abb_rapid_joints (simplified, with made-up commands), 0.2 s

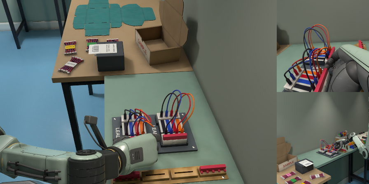R joints 30 8 103 56 -92 -4, 557 -26 42, -5 75 -66, 100 5 -2, 41, tips 23 16 145, 20 98 144, 8 54 75, -13 52 68. Torso joints 558. Base. Camera 516 -525 633, 8 77 -64, 100 -9 1
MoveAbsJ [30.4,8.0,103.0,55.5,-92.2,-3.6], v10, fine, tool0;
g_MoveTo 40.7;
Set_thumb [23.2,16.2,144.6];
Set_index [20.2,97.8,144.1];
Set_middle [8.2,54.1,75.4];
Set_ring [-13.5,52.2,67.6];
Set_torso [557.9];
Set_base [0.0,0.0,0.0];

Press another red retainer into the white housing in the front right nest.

MoveAbsJ [30.2,7.7,101.5,55.0,-91.3,-4.8], v50, fine, tool0;
g_MoveTo 26.0;
Set_thumb [21.8,48.3,136.7];
Set_index [23.5,66.2,136.1];
Set_middle [8.2,53.5,76.0];
Set_ring [-13.5,52.3,67.5];
Set_torso [557.0];
Set_base [-0.2,0.0,0.0];
